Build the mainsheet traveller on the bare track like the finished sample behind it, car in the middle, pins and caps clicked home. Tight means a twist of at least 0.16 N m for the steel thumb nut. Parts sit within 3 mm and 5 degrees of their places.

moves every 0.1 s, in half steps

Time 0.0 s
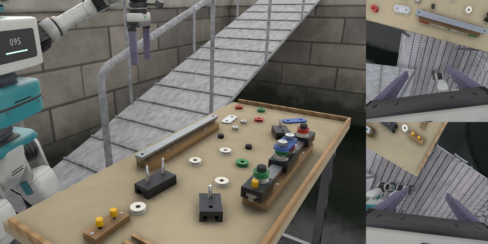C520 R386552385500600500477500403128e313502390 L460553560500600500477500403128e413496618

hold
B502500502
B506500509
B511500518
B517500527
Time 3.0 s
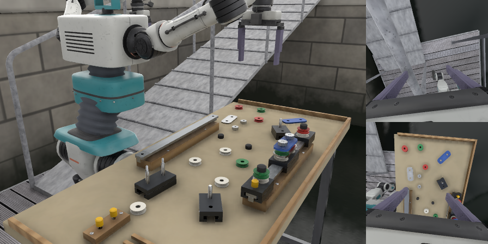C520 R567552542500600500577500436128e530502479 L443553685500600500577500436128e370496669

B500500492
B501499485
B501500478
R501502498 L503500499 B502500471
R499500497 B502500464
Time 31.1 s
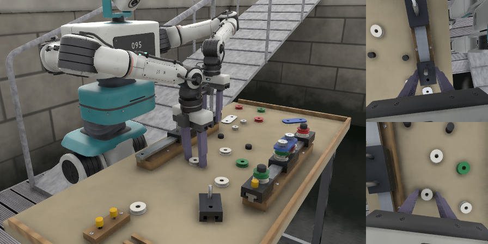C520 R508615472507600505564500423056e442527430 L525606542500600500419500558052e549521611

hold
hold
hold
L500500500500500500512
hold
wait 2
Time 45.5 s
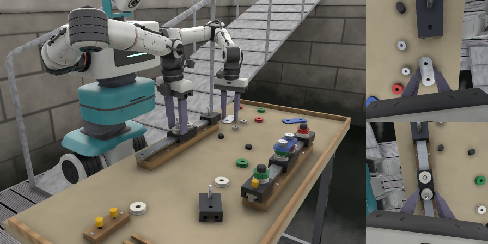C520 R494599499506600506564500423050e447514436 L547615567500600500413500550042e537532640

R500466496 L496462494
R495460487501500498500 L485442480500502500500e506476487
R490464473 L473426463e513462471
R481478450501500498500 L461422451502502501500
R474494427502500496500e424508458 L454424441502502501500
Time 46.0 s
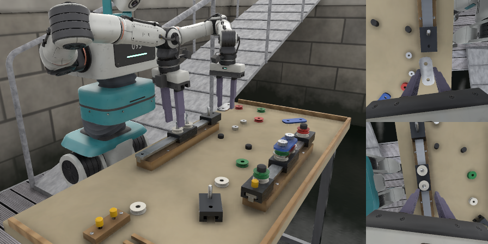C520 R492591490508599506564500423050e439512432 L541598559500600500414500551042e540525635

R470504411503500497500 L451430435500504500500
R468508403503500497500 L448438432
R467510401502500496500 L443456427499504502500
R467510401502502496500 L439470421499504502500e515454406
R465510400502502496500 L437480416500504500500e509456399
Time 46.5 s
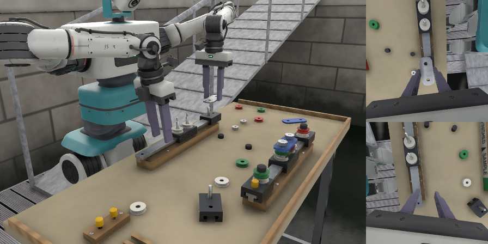C520 R483593464512599510563500423050e412519422 L525585539500600501416500554042e545511613

R465510400502500496500 L436484415498504499500e501462393
R467508401503500497500 L434488414497504501500e495468396
R468508403503500497500 L436490415499504502500e489474396
R466510403502500496500 L437492413499504502500e482482395
R467508401502500496500 L437496416e476486399
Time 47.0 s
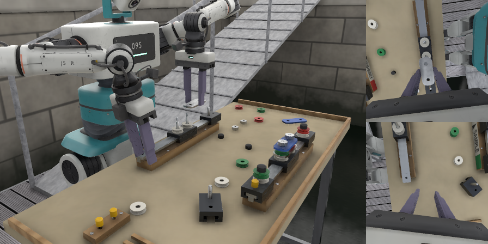C520 R473596437516598513563500423050e389528421 L507582516500600501418499557042e543503583

R467508401502500496500 L442498425498504499500e473490410
R467510401 L449500434e474496427
R468510402502500496500 L465500453497502501500e478498448
R469508404502500496500 L479500473
R470506413502500496500 L492498488
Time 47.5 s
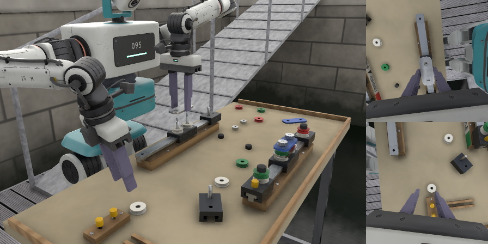C520 R464598411519597516563501423050e380532423 L497582503500600500419500558042e537501565

R475506425
R483504446499500497500
R491502467
R494502484
hold
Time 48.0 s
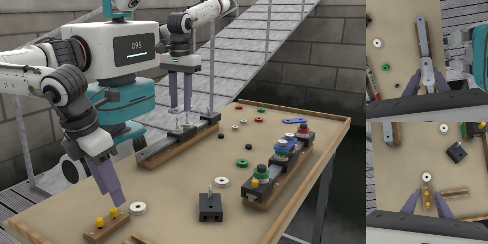C520 R460599400520596517564500423050e380533423 L497582502500600500419500558042e536501565

L500500500
hold
hold
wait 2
R502528501500500500484 L502504505
R502554501 L505510509
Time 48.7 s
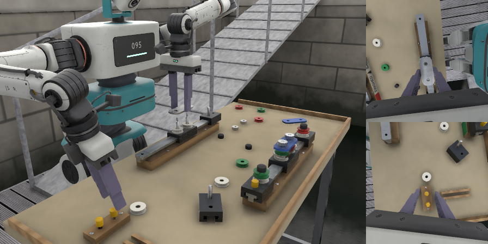C520 R461601400520597516564500423050e380533423 L497583503500600500419500558042e537502565

R500548500 L507514510
R501524498 L504518506
R500508500 L501520503
R500502500 L500522500
L500526500
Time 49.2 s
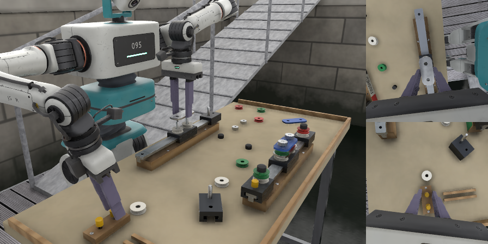C520 R461608400520597516564500423034e380535423 L498589504500600500419500558042e538504566

L500532500
L500534500
L500530500
L500522500e497504492
Re504490500 L500514500
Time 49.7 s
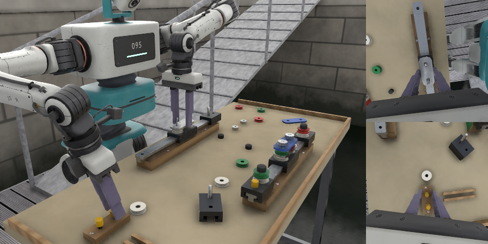C520 R461608400520597516564500423034e380535423 L498597504500600500419500558042e539508564

hold
hold
hold
R500500500500500500466 L500500500500500500514
hold
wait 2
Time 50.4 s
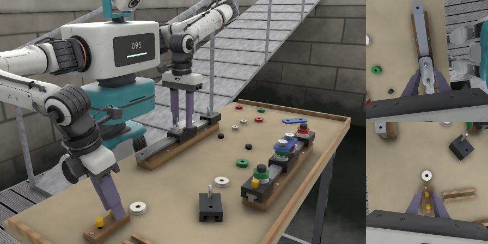C520 R461608400520597516564500423024e381533423 L498597504500600500419500558054e539508563

hold
hold
R500498500 L500498500
R500482500 L501484503
R502462501 L505468504
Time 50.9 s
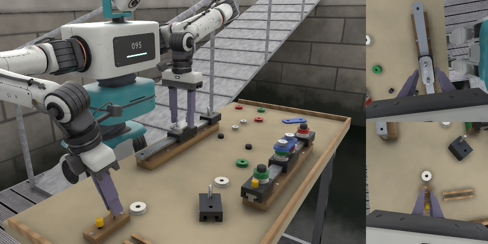C520 R461605400520597516564500423014e380533423 L498595504500600500419500558056e539507564

R503444508 L514462513500502500500
R506438516 L523466526
R516450536 L543476546500504500500
R528470559 L559486563500506500500e524500582
R537482581 L568492571502506501500e523504594
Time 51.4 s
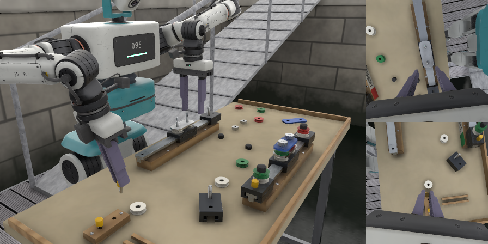C520 R465593410520597516563499423014e380531423 L509588515500600499421500561056e543505578

R544486595 L571494575503506499500e520512600
R547490599 L573496576501506498500e515518602
R546490601 L574496574501506498500e508520601
R548490601 L573500576502506501500e501524598
R546490601 L573506576502506501500e495528592
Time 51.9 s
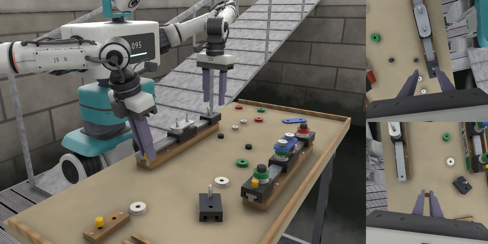C520 R478590437520597515564499423014e388527422 L529587536499600500425500566056e546510606

R546490601 L572514573501506498500
R546490601 L570520572501506498500
R546490601e572472500 L569524574503506499500
R547490599e574464506 L572526573501506498500
R547488599 L572526573501506498500
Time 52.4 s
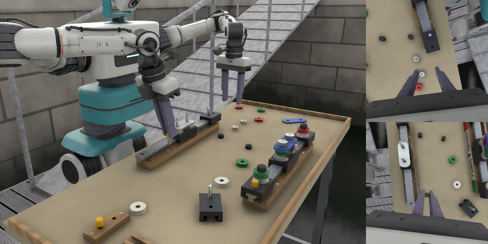C520 R491588464520597516563500423014e407519421 L549593556500600500429500570056e542521629

R546488601 L570526572501506498500
R546490601 L570526572501506498500
R547490599e590472533 L570526572500506500500
R547490599e589470541 L570524572500506500500e477518536
R547488599e588474547 L569524574503506499500
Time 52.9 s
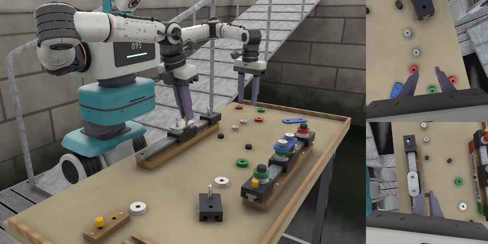C520 R504585492520597516564500423014e433511429 L568600576499600499433500574056e535529642

R544488600e585476555 L570524572501506498500
R546490601e582478562 L568526571501506498500
R547490599e577484567 L563522564501506498500
R547488599e573488571 L554518554501504498500
R547488599e568492578 L538514537501504498500
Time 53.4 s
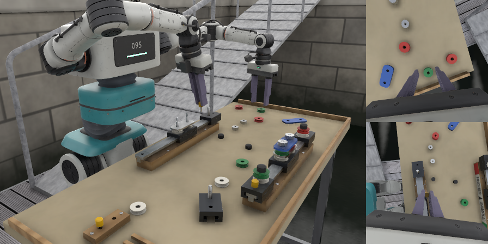C520 R516582519519597516564500423014e456506447 L585606593499600500436500577056e533532646

R545492598e562494581 L522508523
R543498593e554500578 L510504511
R538508584e546508572
R533528572e539518562
R528542559e533524553 L501498498
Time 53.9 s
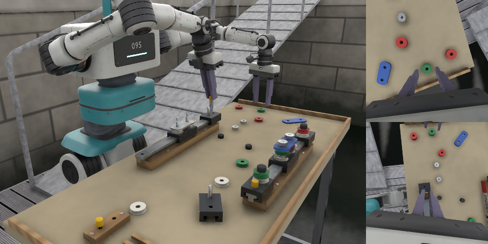C520 R527585542520597516564500423014e470507468 L586607595500600500437500578056e532532647

R521538541e523520537
R511526523
R505512509
hold
R500500500
hold
R500500500
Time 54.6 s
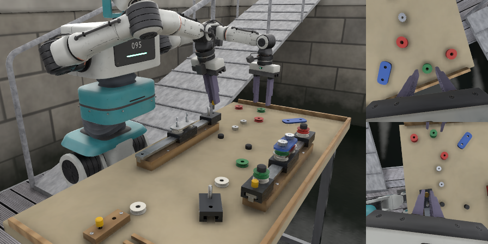C520 R529590546520597516564500423014e474511474 L587607595500600500437500578056e533532646

hold
hold
R498504499 L500528500
R496506498 L499552502
R499510497 L501546503
R498512499 L502524501
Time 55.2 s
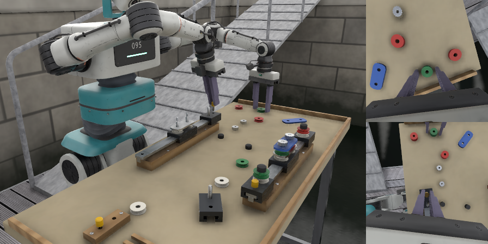C520 R529592546520597516564500423014e474511474 L587615595500600500437500578056e533533646

R498516499
R500520500
R500522500
R500520500 L500500500
R500516500
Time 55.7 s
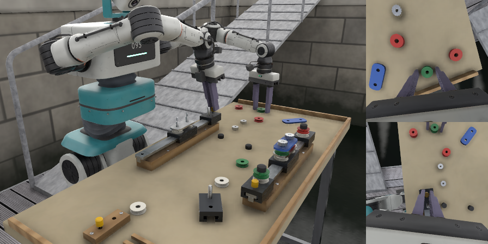C520 R529597546520597516564500423014e475514474 L587615595500600500437500578056e533534646

R500510500
R500508500
hold
hold
R500506500502500501510
hold
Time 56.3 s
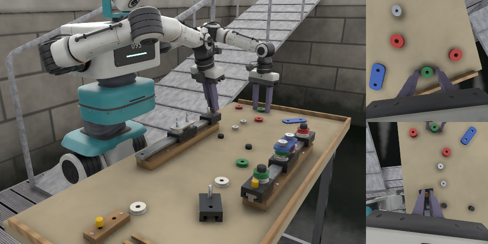C520 R529597546520596517563500423014e475514473 L587615595500600500437500578056e533534646

hold
hold
L500500500
hold
R500492500
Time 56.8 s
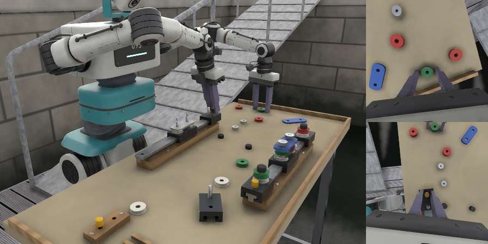C520 R529598546520597517564500423024e475515473 L587615595500600500437500578056e533534646

R500482500
R500476500
R500478500
R498486504
R496494514e500486515
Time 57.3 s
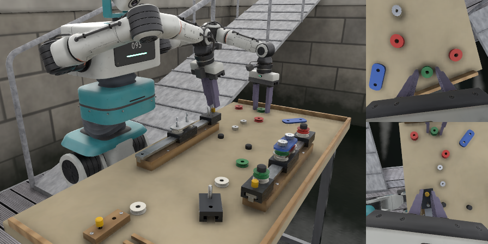C520 R528593547520596517563500423024e475513473 L587615595500600500437500578056e533534646

R493498521e503490521
R493500519
R494506513500500500500
R497514505
R499522502
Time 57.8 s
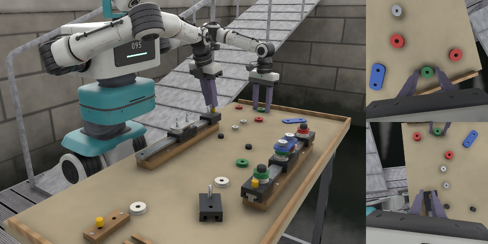C520 R527594550520596517563500423024e475512476 L587615595500600500437500578056e533534646

R498526499
R496534498
R496536498
R496534498
hold
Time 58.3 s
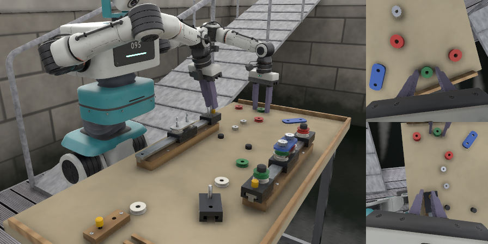C520 R527596550522596517563499423024e476513477 L586615595500600500437500578056e533534646

R496522498
R497508497
R499500497
R499494497
R502492492
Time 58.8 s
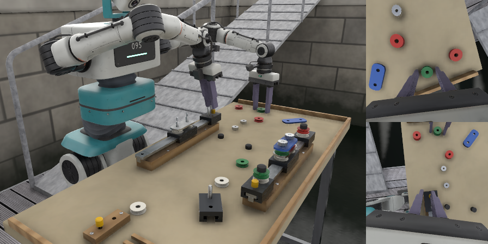C520 R527595550520597516563500423024e475513476 L587615595500600500437500578056e533534646

R507494485
R509498480
R507500481
R503504488
R502512496
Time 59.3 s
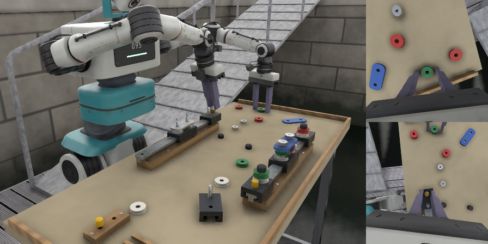C520 R529595546520597517564500423024e475514473 L587615595500600500437500578056e533534646

R501518498e502500505
R500516500e502500505
R500510500
hold
hold
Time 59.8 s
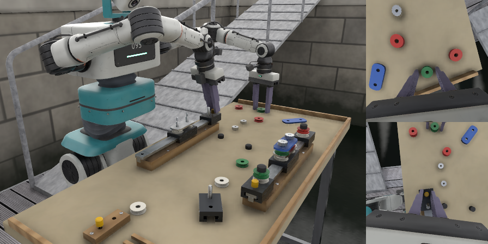C520 R529598546520597517563500423024e475514474 L587615595500600500437500578056e533534646

hold
hold
hold
R500500500500500500476
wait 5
R500498500
R500496500
hold
R500494500
hold
hold
hold
hold
R500494500500500500540 L500500500500500500460
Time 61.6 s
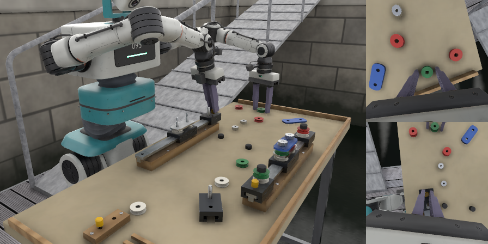C520 R529598546520597517563500423014e475514474 L587615595500600500437500578056e533534646

R500494500500500500540 L500500500500500500460
R500494500498500499540 L500500500500500500460
R500494500498500499540 L498500499500500500460
R498496499500500500540 L497500501500500500490
R498502499500500500532 L500500500500500500490
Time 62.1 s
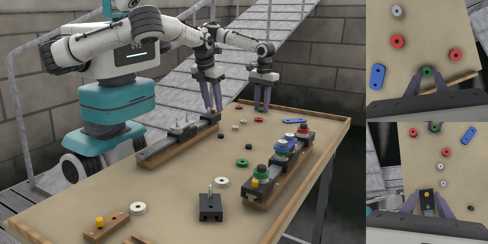C520 R529597546520597516563500423054e475514474 L586615595500600500437500578036e533534646

L500500500500500500490
R500502500500500500500 L500500500
R499492497 L498492499
R498476495 L497474497
R499462484500496500500 L487462485
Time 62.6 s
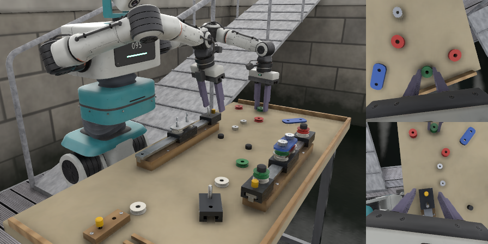C520 R529595545520597516563500423074e474513473 L586613594500600500437500578036e533534646

R495460467499492502500 L471458471
R493466439498490504500 L456460453
R490476416496486505500e470494440 L440466435
R490490398496482505500e465500433 L430470423
R488500393496480505500e462508430 L426470422
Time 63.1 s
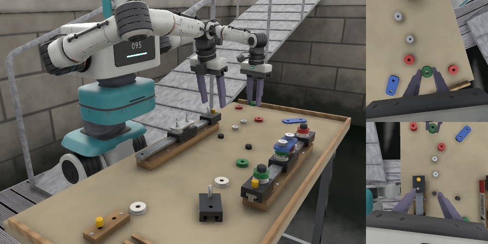C520 R527587527516597516572500430074e468511460 L573603581501600500437500578036e534531645

R487508390496480505500e464516435 L425472424
R488510393494480504500e461516440 L425472424e524470463
R488510393494480504500e461516447 L426472422e527468455
R489508391494482504500e461516451 L426470422e527466446
R489510391494482504500e463516456 L425472424e527464437
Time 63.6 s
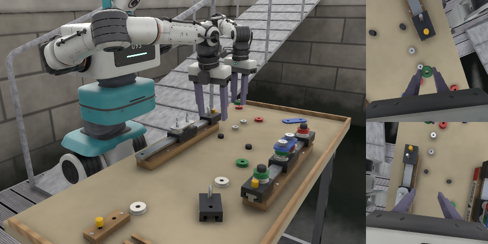C520 R523589498510598514583500445074e457515443 L553595560501600501437500578036e541523633

R489510391494480504500e463514461 L428472423e525462432
R489508391494480504500e465512466 L428472423e523460427
R489510391494482504500e468514470 L427472424e517460420
R490510392493482501500e468510474 L426474422
R490508392493480501500 L426478422
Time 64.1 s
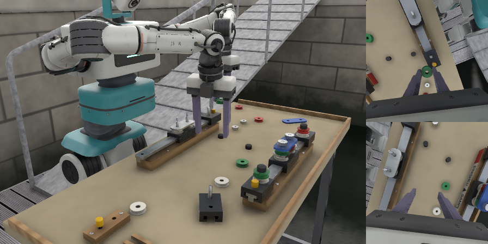C520 R520592468504599511592500461074e447519434 L532588539501600501437500578036e546512612

R490506392493480501500 L426480422
R489508391492480503500 L426484422e495468401
R489510391492480503500 L424486421e487468399
R490510392493480501500 L424486421e480474400
R490510392493482501500 L424488421e475482401
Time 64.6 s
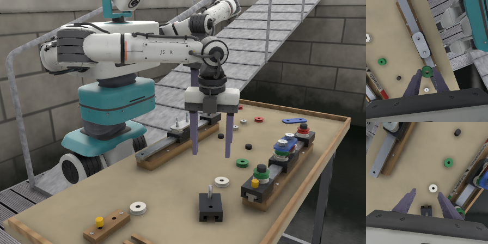C520 R517594439501600506598500479074e441523430 L512583517501600501437500578036e543504584

R490508392493482501500 L424492421e468486402
R491508396494482499500 L430498423e463490408
R491508405494482499500 L435500430e463496419
R494506427494486499500 L450500446e469498439
R497504454496492500500 L468500465
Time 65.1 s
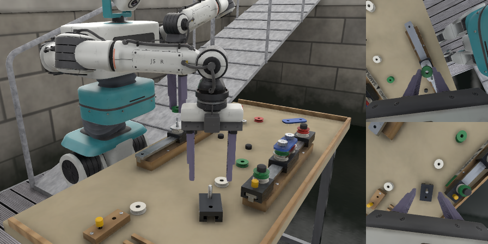C520 R514596413500600501600500495074e441526429 L493582498500600501437500578036e534501560

R498502475497496501500 L482500481
hold
hold
hold
hold
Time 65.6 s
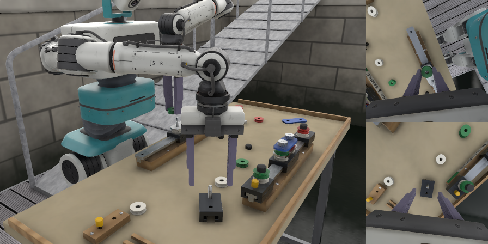C520 R514597409500600500600500497074e442527429 L491582496500600500437500578036e532502558

hold
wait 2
R500520500 L507506508
R501542498 L514510513
R503552499 L515516511
R502550501 L512520508
